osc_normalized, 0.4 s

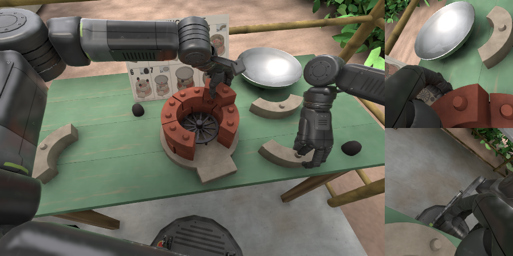R 393 -248 882, 0 0 -100, -98 -18 0, 64, tips 15 7 124, 24 86 126, 7 86 126, -10 40 66, -21 39 59. L 525 19 948, -2 -1 -100, -88 48 1, 41, tips 15 -18 124, 24 -73 125, 6 -74 125, -10 -43 56, -22 -42 51. Base. Head 11 52. Camera 100 14 1341, 56 12 -82, 20 -98 -1

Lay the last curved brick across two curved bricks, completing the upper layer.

[0.000, 0.000, 0.000, 0.000, 0.000, 0.000, -0.34, 0.000, 0.000, 0.000, 0.000, 0.000, 0.000, 0.000, 0.000, 0.000, 0.000, 0.000, 0.000, 0.000, 0.000, 0.000, -0.012, 0.008, -0.181, 0.000, 0.000, 0.000, 0.46, 0.000, 0.000, 0.000, 0.000, 0.000, 0.000, 0.000, 0.000, 0.000, 0.000, 0.000, 0.000, 0.000, 0.000, 0.000, 0.000, 0.000, 0.000, 0.000, 0.000]
